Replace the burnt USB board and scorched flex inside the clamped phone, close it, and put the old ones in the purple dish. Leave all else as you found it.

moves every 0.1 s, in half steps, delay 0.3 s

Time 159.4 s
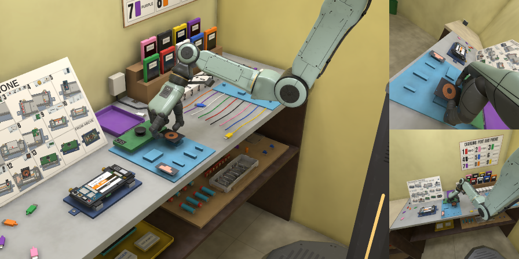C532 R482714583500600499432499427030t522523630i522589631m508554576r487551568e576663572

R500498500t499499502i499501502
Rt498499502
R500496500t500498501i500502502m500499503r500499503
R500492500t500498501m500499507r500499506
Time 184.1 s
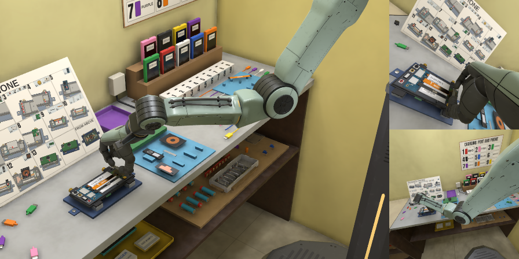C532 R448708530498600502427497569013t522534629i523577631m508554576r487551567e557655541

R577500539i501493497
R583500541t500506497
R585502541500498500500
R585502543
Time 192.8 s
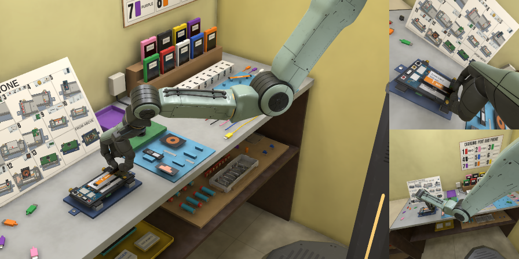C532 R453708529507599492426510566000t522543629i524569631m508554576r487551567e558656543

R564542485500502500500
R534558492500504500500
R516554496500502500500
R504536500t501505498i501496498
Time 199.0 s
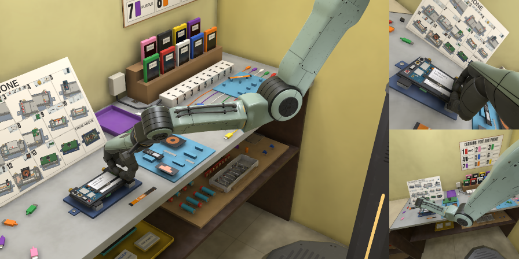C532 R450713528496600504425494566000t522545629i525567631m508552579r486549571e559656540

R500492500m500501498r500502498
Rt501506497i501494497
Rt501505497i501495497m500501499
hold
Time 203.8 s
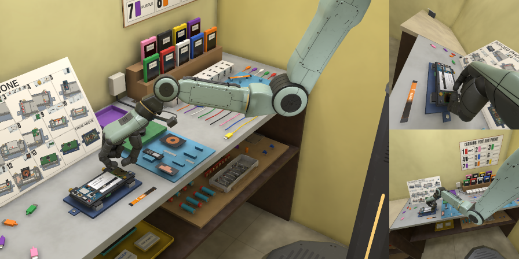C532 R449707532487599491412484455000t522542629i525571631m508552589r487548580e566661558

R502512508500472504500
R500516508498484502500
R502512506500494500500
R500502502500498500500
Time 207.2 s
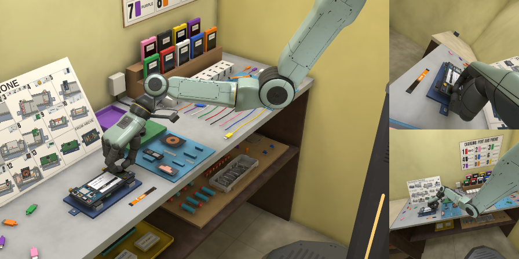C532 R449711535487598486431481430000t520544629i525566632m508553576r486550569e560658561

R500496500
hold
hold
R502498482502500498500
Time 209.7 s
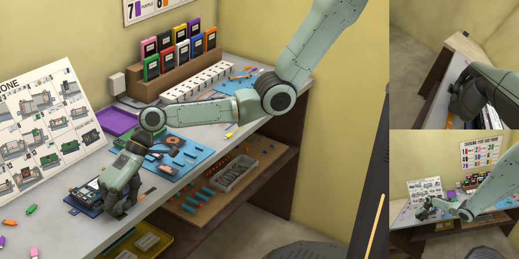C532 R454720498495599488433488427003t520540629i524570631m508554577r487551568e557656548

R500496500t501501500i500498500m499500506r500500505
R500492500r500500504
R500484500r500500502
R500478500i500498500
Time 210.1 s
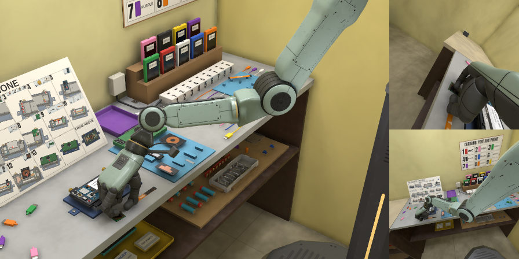C532 R454720498495599488433488427006t522539629i524576630m508552587r487548577e557656548

R500482500
hold
hold
hold
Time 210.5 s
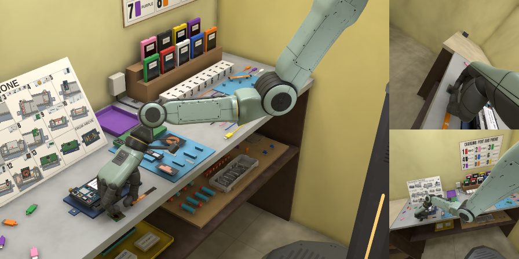C532 R454717498495599488433488427005t522539629i524574631m508552589r487548579e557656548

R502480502502504498500
R508460510502508496500
R524458534502510496500
R543468559502512496500
R555484575502512494500
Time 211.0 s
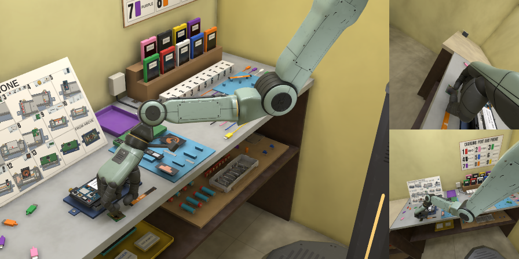C532 R454713499496599489431489428004t522539629i524574631m508552589r487548579e558657548

R559494583504512494500
R561500585504512494500
R563502585504512494500
R563502587504514492500
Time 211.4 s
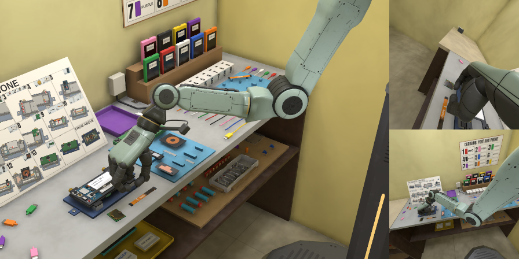C532 R462707510498600490426492434004t522539629i524574631m508552589r487548579e568661552

R561500587504514492500
R561500585504512494500
R561500585504512494500
R561500585504512492500
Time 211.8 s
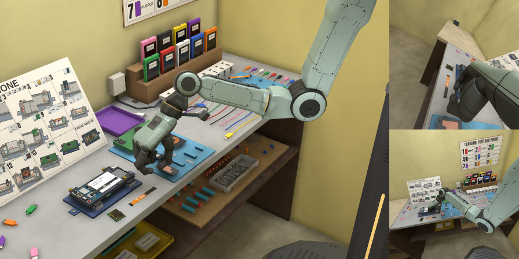C532 R478707531501600493418497443004t522539629i524574631m508552589r487548579e586667558

R563502585504512492500
R563502585504512494500
R561500585504512494500
R561500587504514494500
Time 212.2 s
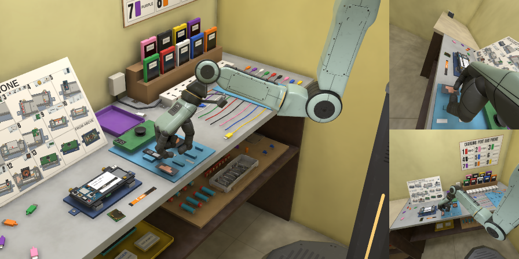C532 R492707550504600494413501451004t522539629i524574631m508552589r487548579e598668559

R561500587504514492500
R561500585506512492500
R561502585506512492500
R563502585504512494500
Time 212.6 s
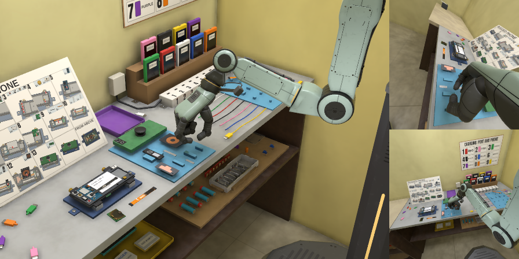C532 R506706569507600495408504460004t522539629i524574631m508552589r487548579e606669557

R563500585504512494500
R561500585504512492500
R561500587504512492500
R561500587506512492500
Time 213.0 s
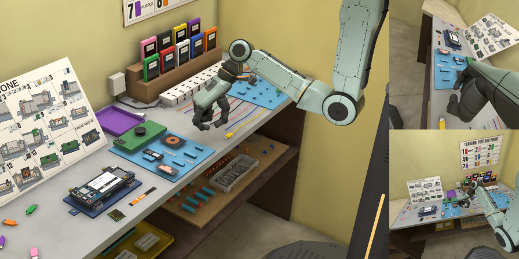C532 R520706588510599496405509469004t522539629i524574631m508552589r487548579e608668555

R561500587506514492500
R561500587504514492500
R561500587504512492500
R561500587504512494500
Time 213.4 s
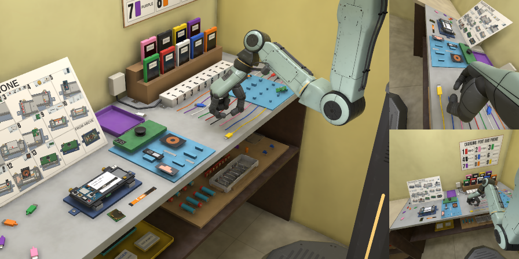C532 R534706607514599498403513479004t522539629i524574631m508552589r487548579e606669556

R561500585504512494500
R561500587504512492500
R561500587504512492500
R561500587504512492500
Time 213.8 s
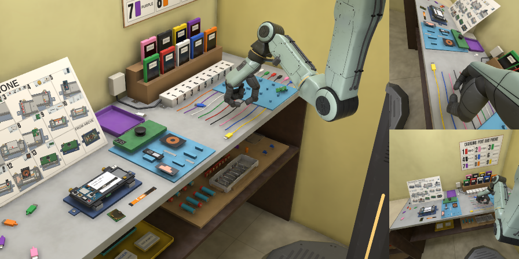C532 R548706626517598498402517489004t522539629i524574631m508552589r487548579e602668563

R563500587504514492500
R563498587504514494500
R561498587506512494500
R561500587506512494500
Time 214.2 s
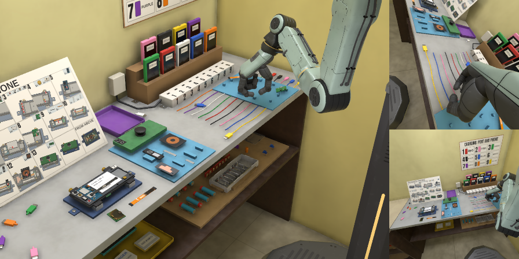C532 R562706645522598497402522499004t522539629i524574631m508552589r487548579e601667574

R561500585504512494500
R557498579504512494500
R549498569504512494500
R537500552504510494500
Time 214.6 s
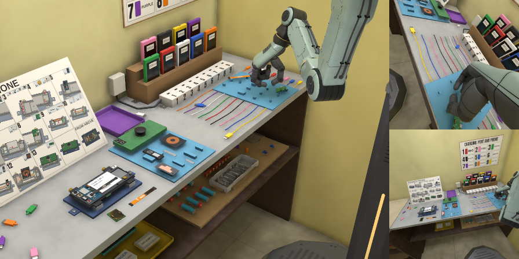C532 R575706664525597497404525509004t522539629i524574631m508552589r487548579e601664587

R526500536
R512498518
hold
R500500500
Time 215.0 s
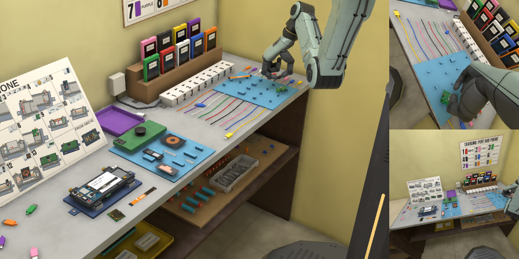C532 R586705678528596497406529518004t522539629i524574631m508552589r487548579e603661596

hold
R500502500
R500514500502502502500
R502530498502502504500
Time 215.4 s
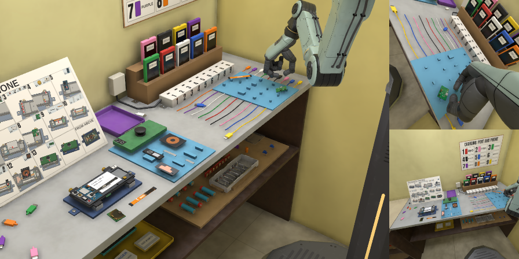C532 R586705679529596497406529518004t522539629i524574631m508552589r487548579e603661597

R502536496
R502534498502500502500
R500520500
hold
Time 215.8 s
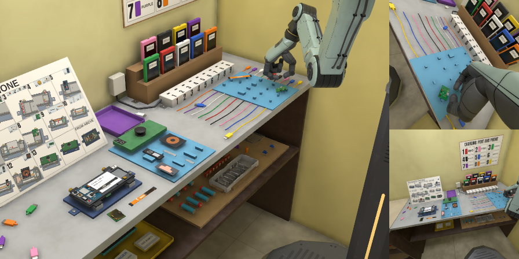C532 R587710679527596498406527519004t522539629i524574631m508552589r487548579e604662595

hold
hold
R500508500500500498500
R500516500500498496500
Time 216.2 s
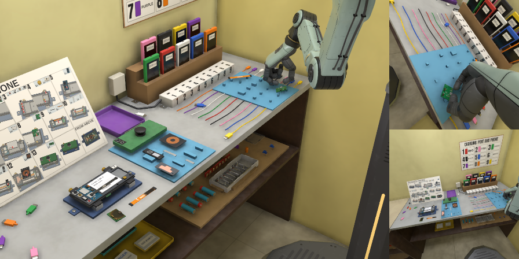C532 R587713679526596499405526519004t522539629i524574631m508552589r487548579e604662594

R500516500500498496500
R500512500
R500510500
R500508500
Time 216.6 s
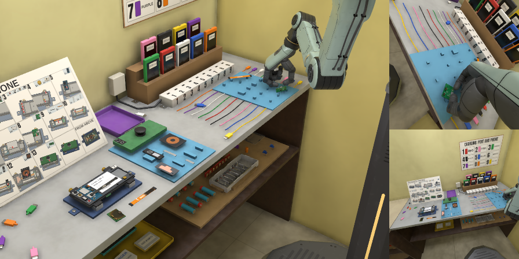C532 R587716679529596499406528518004t522539629i524574631m508552589r487548579e603662594

hold
hold
Rt500501500i500499500
Rt500504500i501495500
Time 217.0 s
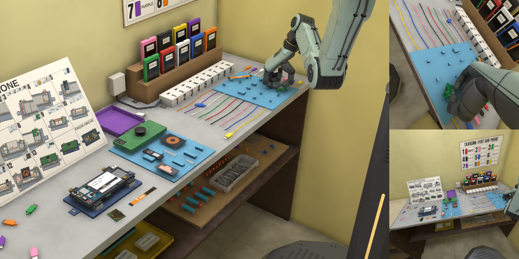C532 R587717679529596499406528518004t522539629i524573630m508552589r487548579e603662594

hold
Rt500504500
Rt500503500i500496501
Rt500503500i500496501
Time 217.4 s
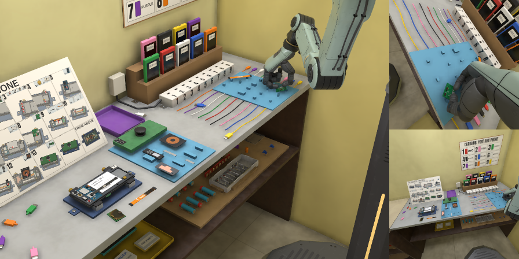C532 R587717679529596499406528518000t522542629i525569630m508552589r487548579e603662594

Rt500498500i500496501
Rt500500499i500500499
Rt500503498i500498498m500500499r500500499
Rt501506497i501496497m501500496r500500496
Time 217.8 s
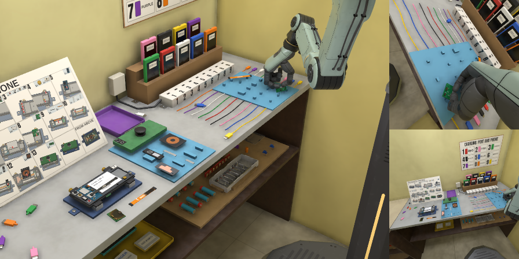C532 R587717679529596499406528518000t522543629i525566631m508552589r487548579e603662594

hold
Ri501495498m500500496r500500496
Rm500500496r500500497
R500498498m500500496r500500497
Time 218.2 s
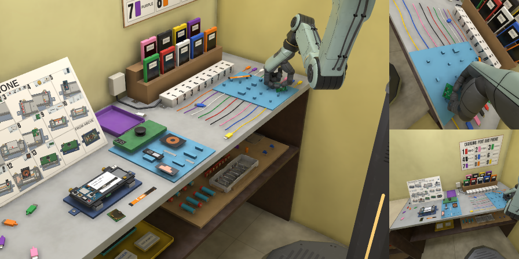C532 R587717679529596499406528518000t522543628i525566630m508552586r487548576e603662594

R502492498m500500496r500501497
R500484500
R500480500m500500496r500501497
R500478500t500503499i500497499m500501497r500501497
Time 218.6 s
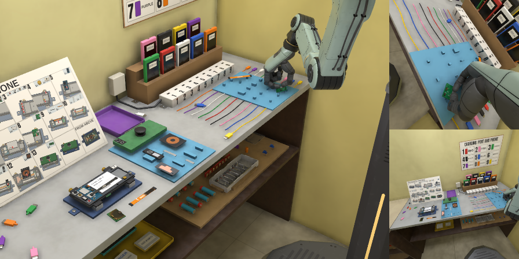C532 R587717679529596499406529518000t522543628i525566630m508552581r487549572e603662594

R500480500i500498499m500501499r500502498
R500488502m500501502r500501501
hold
Rm500500502r500499502
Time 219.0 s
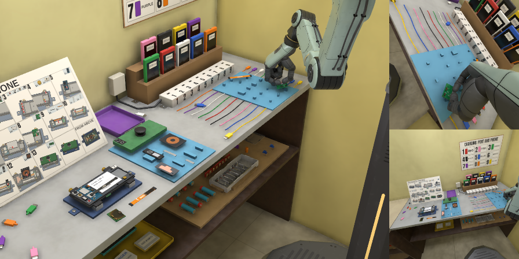C532 R587712679529596499406528518000t522543629i525566631m508553577r486550569e603662594

hold
R498498498500502500500
R492486490500504502500
R482476478500504502500
R461480461500506504500
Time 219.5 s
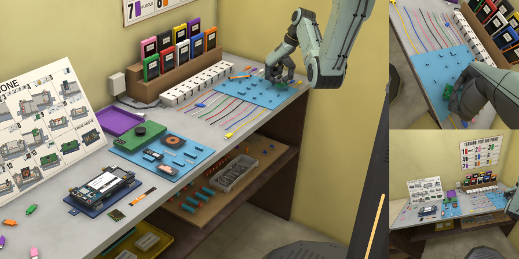C532 R587712679529596499406528518000t522543629i525566631m508553580r487550571e603662594

R445490441500508504500m500500501
R435496431500508504500i501497498
R431500427500508506500t501504498i501496498m500500499r500501499
R431500425500508506500t501505498m500500497r500501498
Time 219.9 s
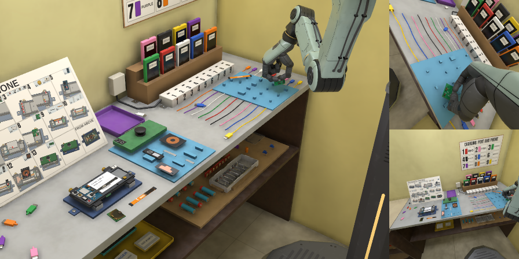C532 R580708672526596498406526522000t522543629i525566631m508553580r487550571e602664586

R431500425500508506500i501495498r500501497
R429502425500508506500t501506497i501495497m500501497
R429502425500508506500
R431500427500508506500i501494497r500501499
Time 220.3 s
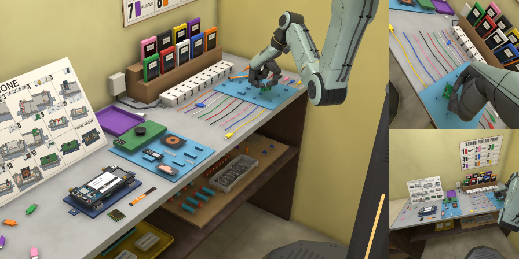C532 R565707656523597497407523528000t522543629i525566630m508553578r486551570e601668571

R431500425500508508500t500507497
R431502425500508508500
R431502425500508506500
R431500425500508506500
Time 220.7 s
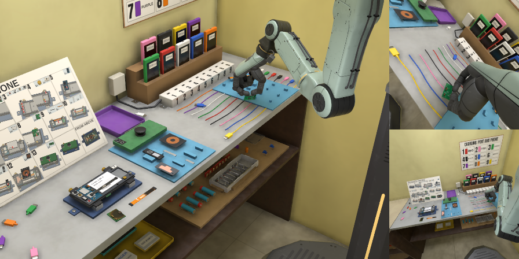C532 R549707639519598497408519535000t523543629i525566630m508554576r486552568e604669559

R429500427500508506500
R429500427500508508500
R431500427500508508500
R431500425500508506500
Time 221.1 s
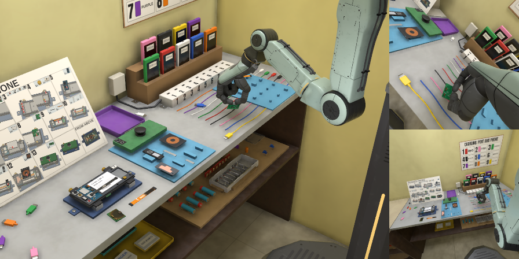C532 R533707622515599496410515541000t522544629i525566631m508554576r486552567e608668554

R429500425500508506500
R429500427500508508500
R431502427500508508500
R429502427500508506500
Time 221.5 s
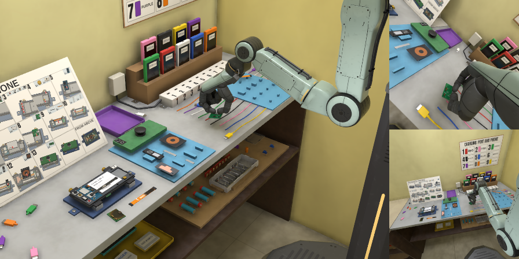C532 R517707605511599496412512546000t522544629i525566631m508554576r486552567e610668555

R429500425500508506500
R429500425500508506500
R429500425500508506500
R431500425500508506500
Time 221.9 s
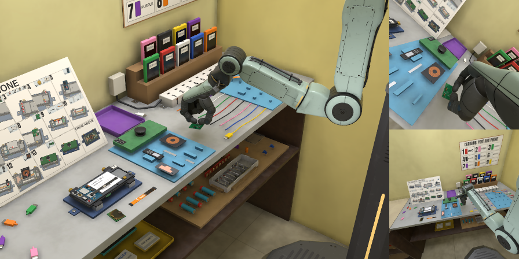C532 R501708589507600497415507552000t522544629i525566631m508554576r486552567e605669558

R431498427500506506500
R429498427498506506500
R429500425498508506500
R431500425500508506500
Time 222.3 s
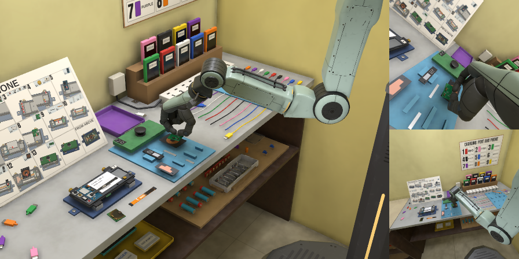C532 R485708572503600498418503558000t522544629i525566631m508554576r486552567e593668558

R431500425500508506500
R431498427500508506500
R431500427500508506500
R437504433500508506500
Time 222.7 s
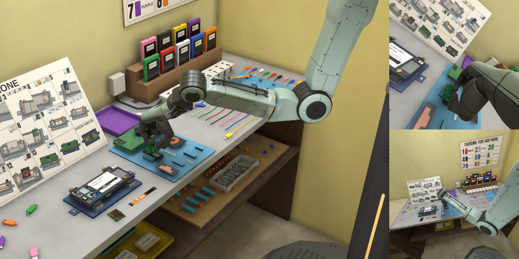C532 R469708555498600498422500563000t522544629i525566631m508554576r486552567e578665553

R447506443500506506500
R463514460500504504500
R482520480500504504500
R494514492
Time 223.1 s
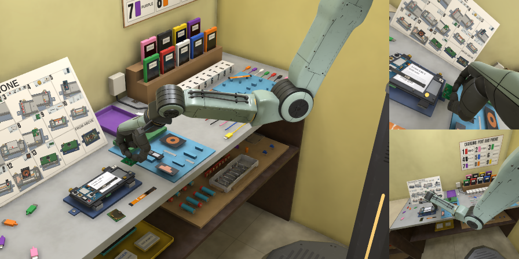C532 R454708540495600499426497568000t522544629i525566631m508554576r486552567e564659546

hold
hold
hold
R502504502498500498500
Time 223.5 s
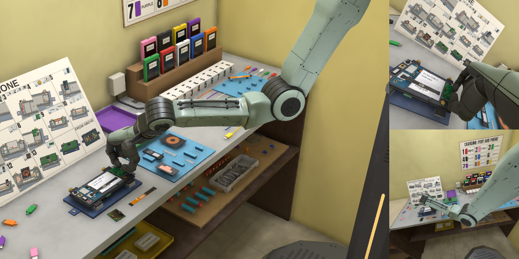C532 R450711535492600499428495569000t522544629i525566631m508554576r486552567e562658544

R502506504494500496500
R502508502
R500508500t501505498i500496498
Rt500502499i500499499
